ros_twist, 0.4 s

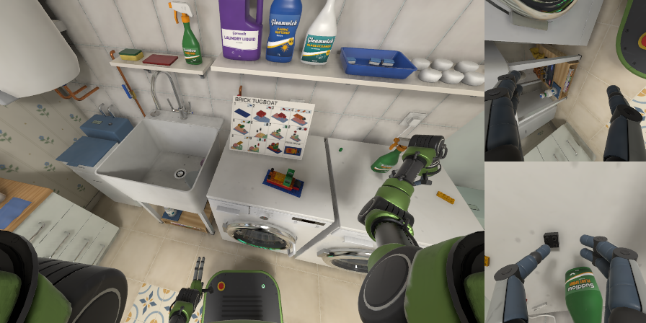R 506 -725 933, -1 1 -100, 32 95 1, 45, tips 0 -32 145, 12 30 146, -12 30 146. L 202 219 512, 72 0 -69, -69 0 -72, 126, tips 0 75 145, 12 -74 147, -12 -74 147. Base. Head 0 52. Camera 108 -2 1595, 62 0 -78, 0 -100 0

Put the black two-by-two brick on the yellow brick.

right_twist: {linear: {x: -0.002, y: -0.050, z: -0.028}, angular: {x: 0.01, y: 0.01, z: -0.02}}
right_gripper: {position: 0.045}
right_thumb: {thumb_x: 0.000, thumb_y: 0.000, thumb_z: 0.000}
right_index: {index_x: 0.000, index_y: 0.000, index_z: 0.000}
right_middle: {middle_x: 0.000, middle_y: 0.000, middle_z: 0.000}
left_twist: {linear: {x: 0.000, y: 0.000, z: 0.000}, angular: {x: 0.00, y: 0.00, z: 0.00}}
left_gripper: {position: 0.126}
left_thumb: {thumb_x: 0.000, thumb_y: 0.000, thumb_z: 0.000}
left_index: {index_x: 0.000, index_y: 0.000, index_z: 0.000}
left_middle: {middle_x: 0.000, middle_y: 0.000, middle_z: 0.000}
cmd_vel: {linear: {x: 0.000, y: 0.000}, angular: {z: 0.000}}
head: {pan: 0.00, tilt: 0.00}
